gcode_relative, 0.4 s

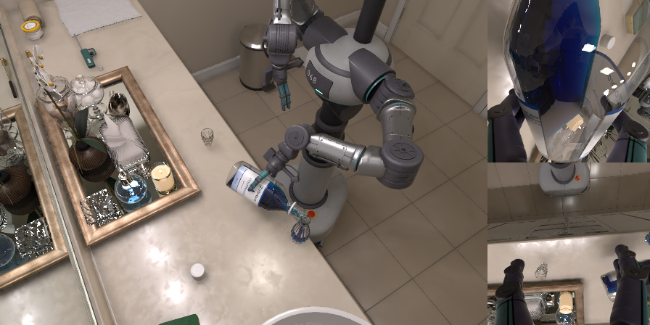R 275 18 251, 0 0 -100, 0 100 0, 83, tips 0 -50 96, 8 49 97, -8 49 97. L 421 173 133, 66 0 -75, 71 29 64, 62, tips 0 37 96, 8 -36 97, -8 -36 97. Camera 683 546 918, -28 -48 -83, -86 50 0

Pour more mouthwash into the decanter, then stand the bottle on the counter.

T2 G91 G1 X0.0 Y0.0 Z0.0 A0.0 B0.0 C0.0 S47.4
